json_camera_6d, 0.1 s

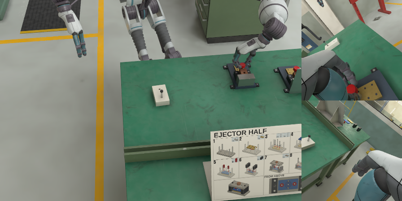R -351 -273 1745, 2 69 72, 39 66 -65, 119, tips 21 -14 152, 30 130 154, 6 130 155. L 488 -194 1892, 2 70 72, 99 -12 10, 18, tips 24 -39 152, 34 -77 153, 8 -79 153. Base. Camera 1326, -2 -69 -72
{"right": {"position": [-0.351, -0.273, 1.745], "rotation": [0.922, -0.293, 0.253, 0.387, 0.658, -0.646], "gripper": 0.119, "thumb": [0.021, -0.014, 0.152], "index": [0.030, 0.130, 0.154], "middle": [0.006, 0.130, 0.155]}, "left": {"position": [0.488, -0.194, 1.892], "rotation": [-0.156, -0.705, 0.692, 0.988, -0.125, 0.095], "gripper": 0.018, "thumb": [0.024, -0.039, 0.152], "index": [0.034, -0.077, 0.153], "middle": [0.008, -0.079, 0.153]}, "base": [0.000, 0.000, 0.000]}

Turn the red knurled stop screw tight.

{"right": {"position": [-0.352, -0.272, 1.745], "rotation": [0.922, -0.295, 0.251, 0.386, 0.659, -0.646], "gripper": 0.119, "thumb": [0.021, -0.014, 0.152], "index": [0.030, 0.130, 0.154], "middle": [0.006, 0.130, 0.155]}, "left": {"position": [0.489, -0.192, 1.889], "rotation": [0.293, -0.693, 0.659, 0.956, 0.194, -0.221], "gripper": 0.003, "thumb": [0.020, -0.066, 0.142], "index": [0.032, -0.066, 0.150], "middle": [0.008, -0.066, 0.148]}, "base": [0.000, 0.000, 0.000]}
